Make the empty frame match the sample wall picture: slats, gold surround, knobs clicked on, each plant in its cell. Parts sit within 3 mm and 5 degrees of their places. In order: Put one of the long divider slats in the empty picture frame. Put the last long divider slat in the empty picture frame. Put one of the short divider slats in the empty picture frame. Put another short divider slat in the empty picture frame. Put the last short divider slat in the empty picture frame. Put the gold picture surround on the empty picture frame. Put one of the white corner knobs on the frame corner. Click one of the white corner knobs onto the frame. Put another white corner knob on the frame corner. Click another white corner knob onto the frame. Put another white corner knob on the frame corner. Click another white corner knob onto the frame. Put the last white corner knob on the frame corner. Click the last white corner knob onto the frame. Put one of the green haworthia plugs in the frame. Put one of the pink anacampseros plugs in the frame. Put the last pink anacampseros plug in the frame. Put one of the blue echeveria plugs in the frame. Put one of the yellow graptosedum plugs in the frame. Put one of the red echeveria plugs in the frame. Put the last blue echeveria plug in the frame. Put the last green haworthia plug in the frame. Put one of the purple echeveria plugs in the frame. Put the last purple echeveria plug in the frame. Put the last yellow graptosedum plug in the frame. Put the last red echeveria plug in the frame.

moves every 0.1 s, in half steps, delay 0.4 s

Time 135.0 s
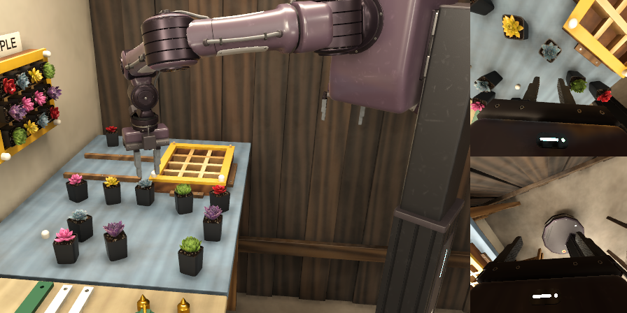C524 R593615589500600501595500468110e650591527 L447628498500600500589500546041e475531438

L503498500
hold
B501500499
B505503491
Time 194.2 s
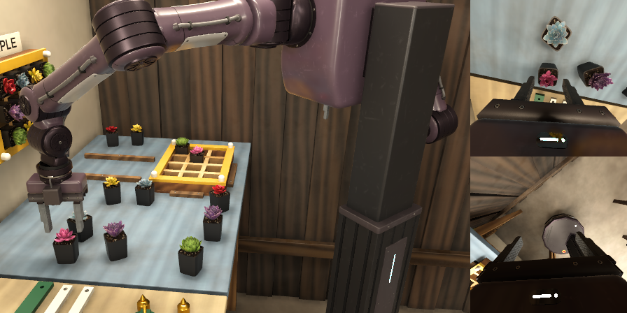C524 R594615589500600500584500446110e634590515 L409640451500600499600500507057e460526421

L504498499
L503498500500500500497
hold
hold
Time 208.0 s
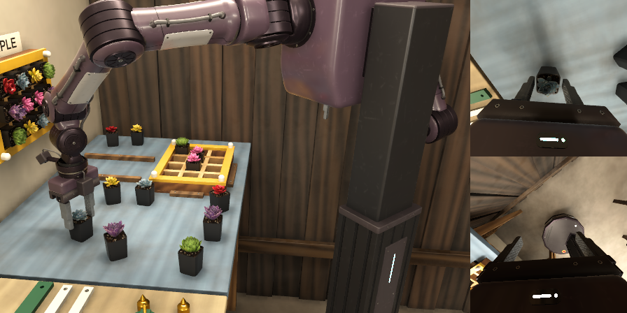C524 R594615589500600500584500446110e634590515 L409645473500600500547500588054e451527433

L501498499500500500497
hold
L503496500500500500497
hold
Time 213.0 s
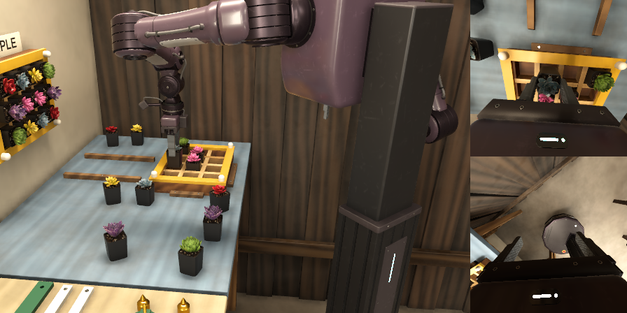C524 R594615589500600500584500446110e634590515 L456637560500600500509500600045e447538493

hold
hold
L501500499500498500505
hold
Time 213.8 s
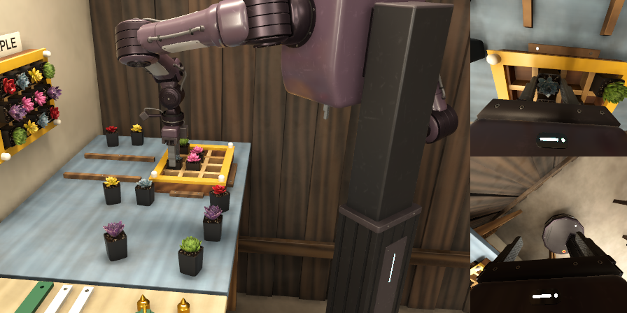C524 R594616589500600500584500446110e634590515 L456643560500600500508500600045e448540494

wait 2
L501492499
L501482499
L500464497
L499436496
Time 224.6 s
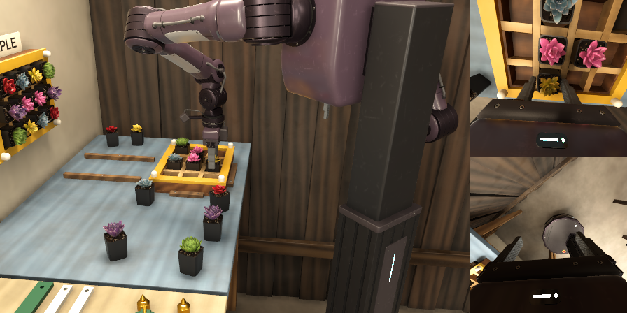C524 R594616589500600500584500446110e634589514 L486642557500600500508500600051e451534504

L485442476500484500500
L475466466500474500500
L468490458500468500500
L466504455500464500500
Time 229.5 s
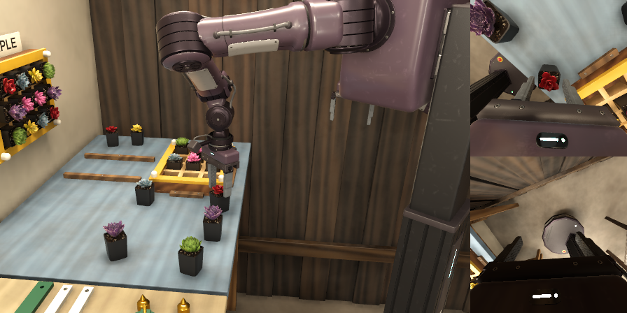C524 R600616590500600500594500467110e656590527 L493643509500600500438500579057e479534449

hold
hold
L501498499500498500497
hold
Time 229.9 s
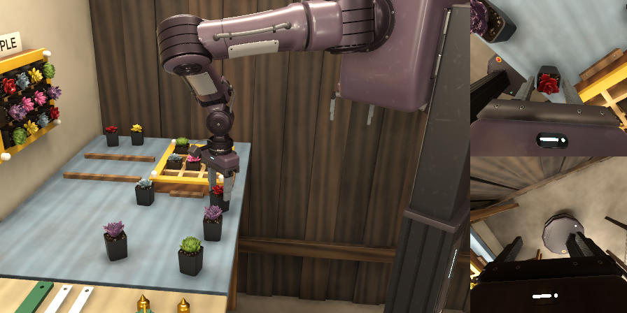C524 R600615590500600501594500467110e656590527 L494644509500600500438500579057e479534449

L501498499500500500497
hold
L503500500500500500497
hold
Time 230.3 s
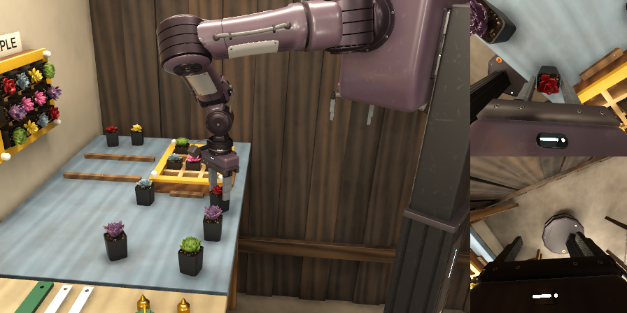C524 R600615590500600500594500467110e656590527 L493644509500600500438500579051e479534449

L501498499501500501497
L501498499
hold
hold
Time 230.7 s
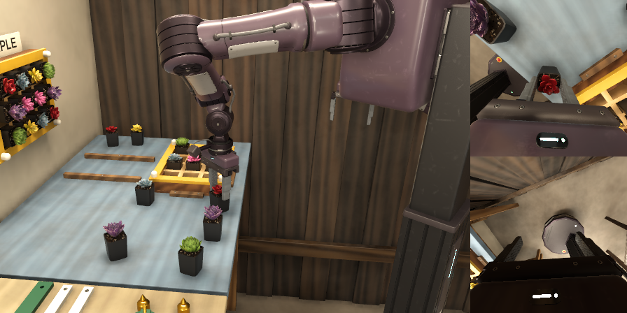C524 R600615590500600500594500467110e656590527 L494644509500600500438500579046e479534449

hold
L500488500
L499472501
L493448510500504500500e497472503
L483432517499508499500
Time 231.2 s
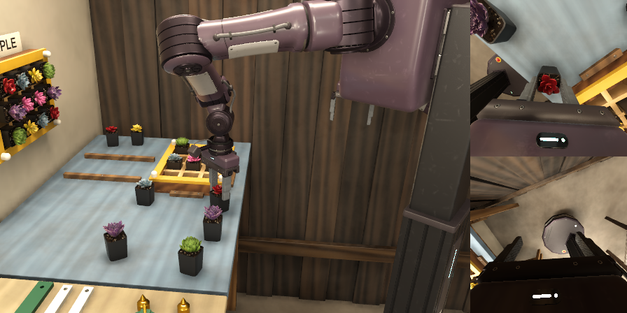C524 R600615590500600500594500467110e656590527 L494644509500600500438500579045e479534449

L467440529500518500500
L455460540500528500500
L444478551500534500500
L438488557500536500500
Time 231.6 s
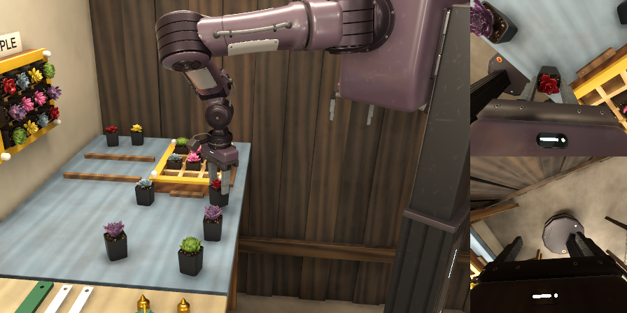C524 R600615590500600501594500467110e656590527 L491634511500600500441500581045e479528448

L437494558500538500500e500486566
L435494559501538501500e504486568
L435492559501536501500
L435494557501536501500
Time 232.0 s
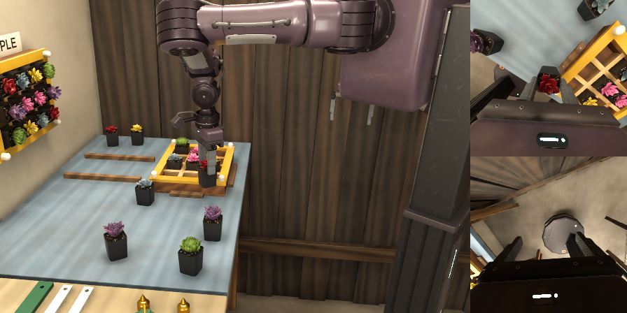C524 R600615590500600500594500467110e656590527 L481629520500600500459500591045e478525456

L437494555500536503500
L442494550499532501500
L461494535500522500500
L478496518501512501500
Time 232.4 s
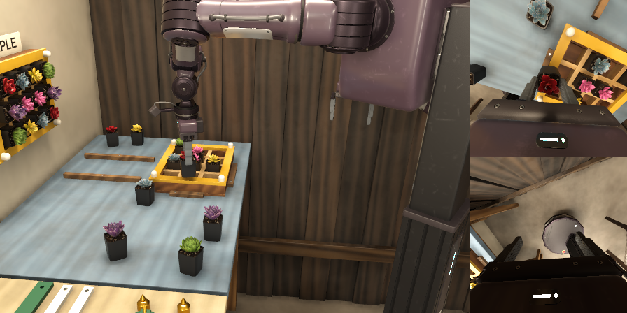C524 R600615590500600501594500467110e657590526 L466628534501600500486500599045e480523471

L491498505501506501500
L499498499
hold
hold
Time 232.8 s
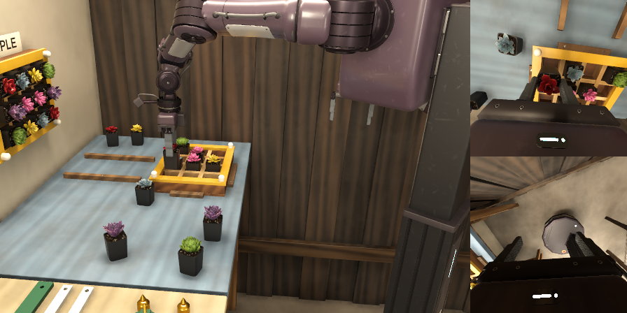C524 R600616590500600500594500467110e657590526 L455627544500600500508500600045e484524483

hold
hold
hold
hold
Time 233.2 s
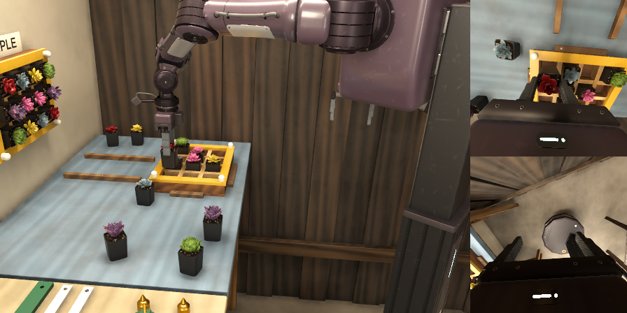C524 R600616590500600500594500467110e657590526 L454627544500600500509500600045e484524484

hold
L503500497
L503506497
L501516499
L500524497
L501532499
L503540497
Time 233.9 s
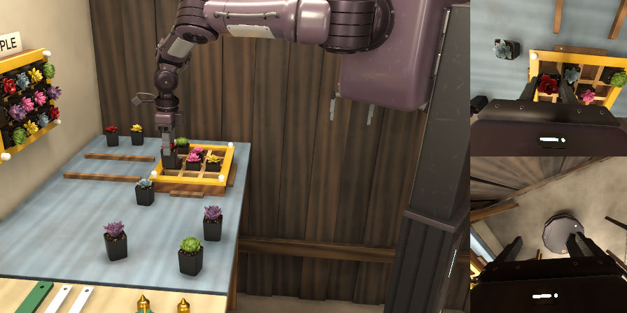C524 R600615590500600500594500467110e657590526 L454627544500600500509500600045e484525484

L503544497
L501542499
L501528499
L501514499
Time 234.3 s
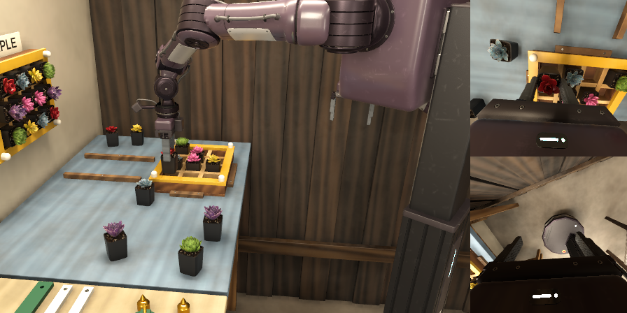C524 R600616590500600500594500467110e657590526 L454634544500600500509500600045e485530486

hold
L503500497
hold
hold
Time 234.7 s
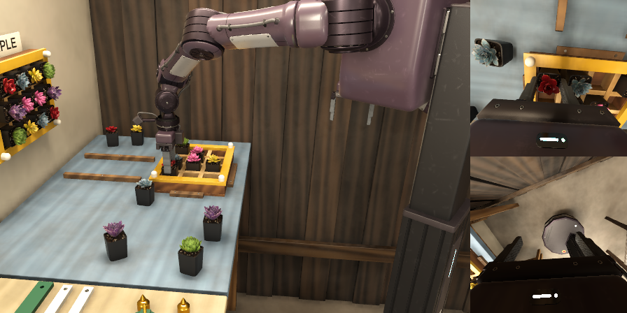C524 R600616590500600500594500467110e657590526 L454642544500600500509500600045e487534488

L503502497500500500506
hold
hold
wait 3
L501490499
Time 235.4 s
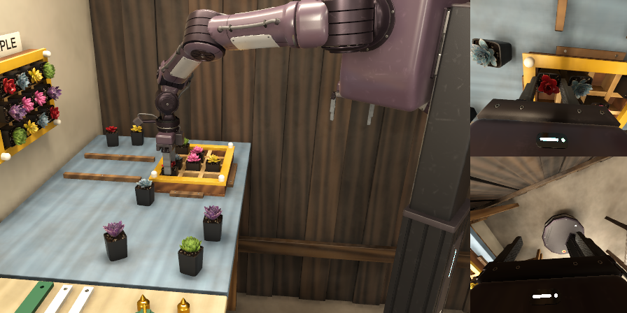C524 R600616590500600500594500467110e656590526 L454642544500600500509500600051e487534488

L501480499
L502462496
L500436494
L492430483500502500500
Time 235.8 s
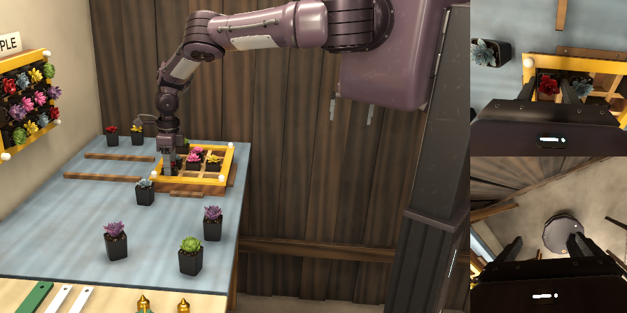C524 R600616590500600500594500467110e657590526 L454642544500600500509500600051e487534488

L482448461500506500500
L473476440500510500506e487474454
L463504421500512500500e484488452
L459520417500512500500e488502453
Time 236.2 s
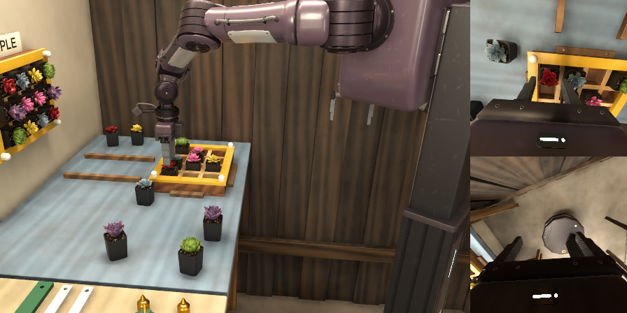C524 R600616590500600500594500467110e657590526 L453629541500600500510500599051e484527483

L459524420500512500500
L470520434500510500500
L484512460e496514479
L493504481500502500500e497518491
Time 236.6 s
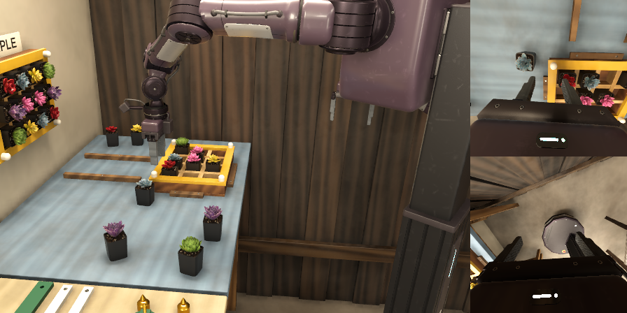C524 R600615590500600501594500467110e656590527 L444631525500600500519500598057e480523471

L499500493e500510500
hold
hold
hold
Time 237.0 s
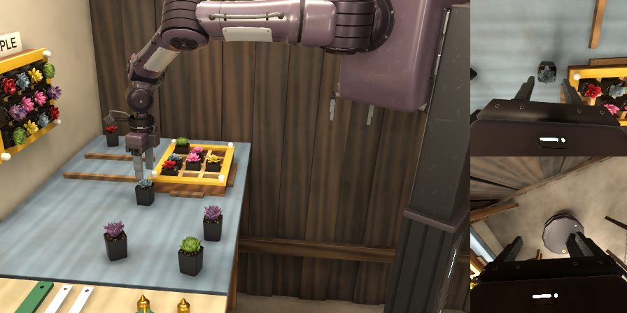C524 R600615590500600500594500467110e656590527 L440633517500600500523500597057e479526465

hold
L503506500500498500500
L503518500
L503536500500496500500
L501550499500496500500
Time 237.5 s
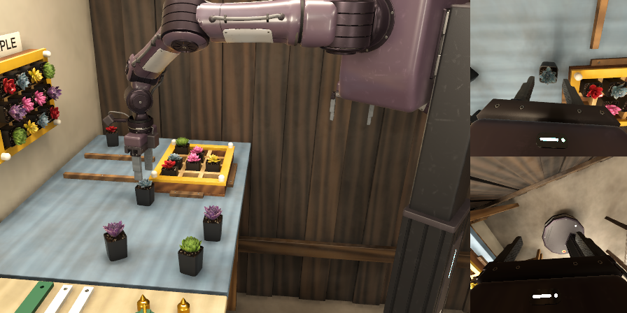C524 R600615590500600501594500467110e656590527 L440634517500600500522500597057e479526465

L501542499
L503526497
L501510499
hold
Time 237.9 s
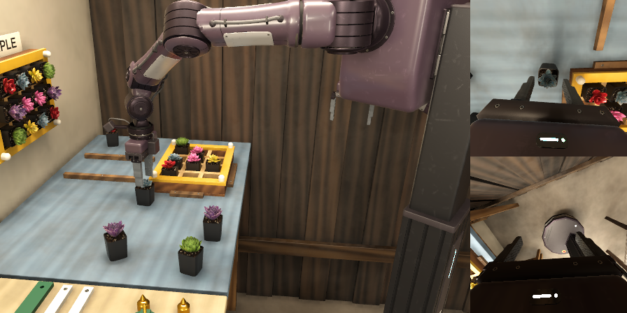C524 R600615590500600500594500467110e656590527 L440642517501600500520500598057e480531468

hold
L504498499500498500497
hold
hold
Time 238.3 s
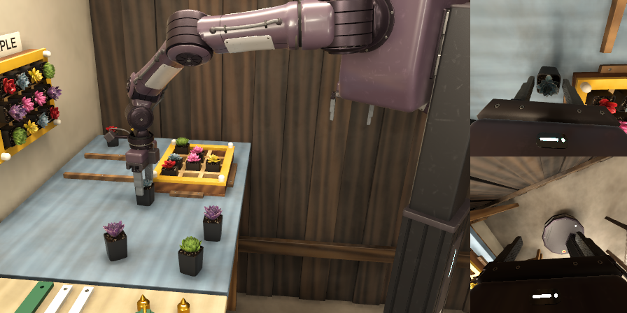C524 R600615590500600501594500467110e657590527 L440645517500600500520500598057e480533469

L501498499500500500497
hold
L501498499500500500497
hold
L503498500500500503497
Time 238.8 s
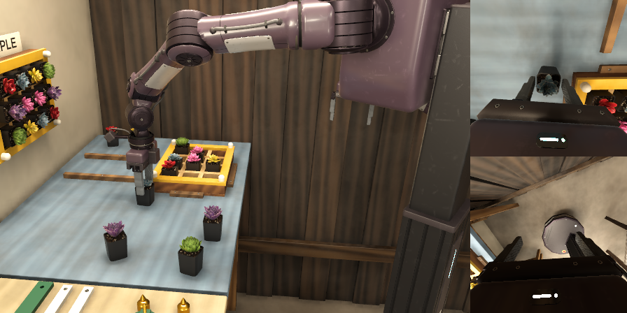C524 R600615590500600500594500467110e656590527 L440645517500600500519500598051e480533469

hold
L504498499500500500497
hold
hold
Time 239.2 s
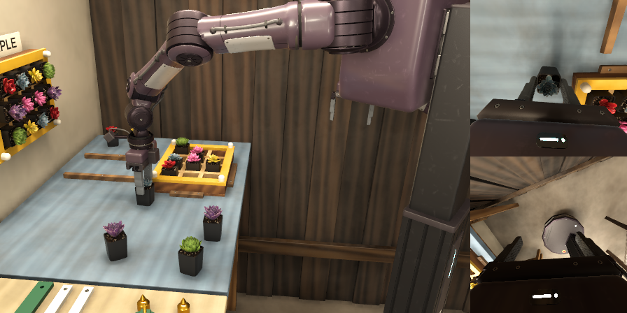C524 R600615590500600500594500467110e656590527 L440645517500600500519500598046e480533469

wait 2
L503488500
L504472502
L510446510
L518424519
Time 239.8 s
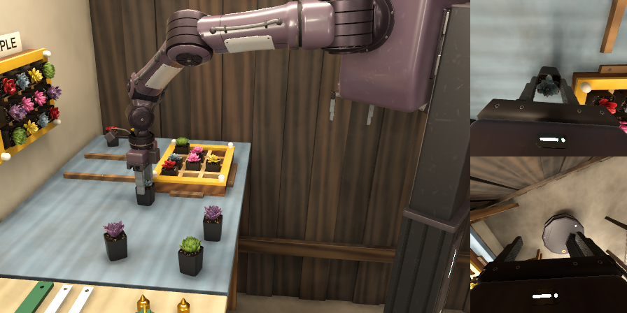C524 R600615590500600501594500467110e656590527 L440645517500600500519500598045e480533469

L530418532
L541424546500498500500
L555442561500496500500
Re496502504 L562458571500496500500e508480543
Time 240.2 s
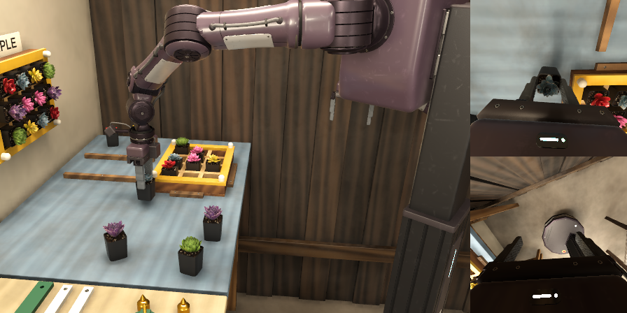C524 R600615590500600501594500467110e657590527 L442637519500600500519500598045e479527466

L565470574499496499500
L568476576499496499500
L571482576500496500500
L569484575500496500500
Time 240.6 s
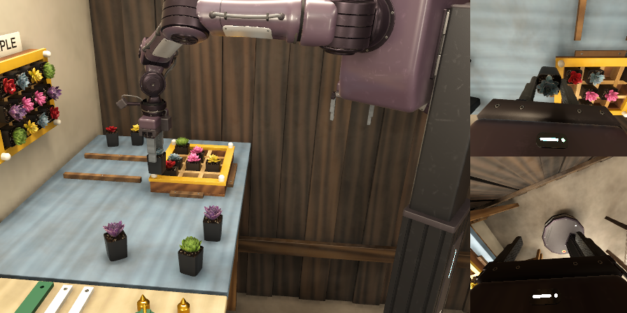C524 R600615590500600501594500467110e656590527 L453621532499600500517500599045e480521470

L569484575500496500500
L568488576501494499500
L566500575501494499500
L564516569500496500500
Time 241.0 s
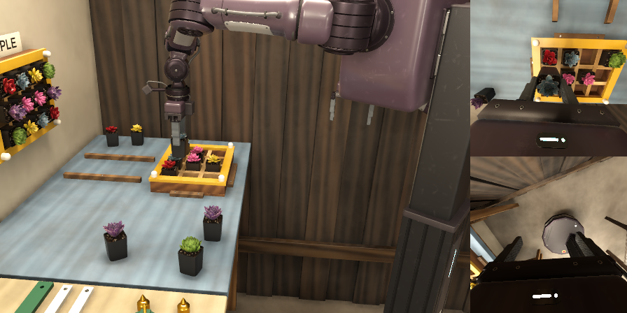C524 R600616590500600500594500467110e656590527 L468617549500600500514501599045e483520482

L553536555
L536550540501498501500
L519544520
L508528506
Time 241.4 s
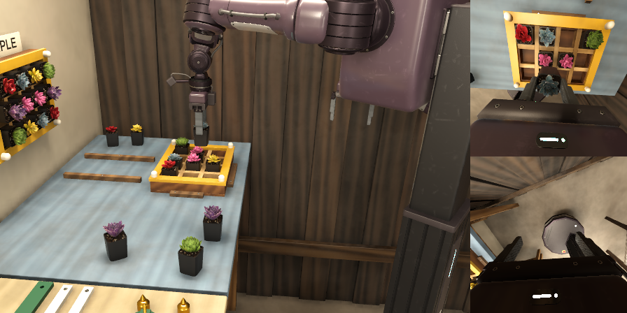C524 R600616590500600500594500467110e656590526 L481617564500600500510500599045e491523497

L501510499
hold
hold
L500498497
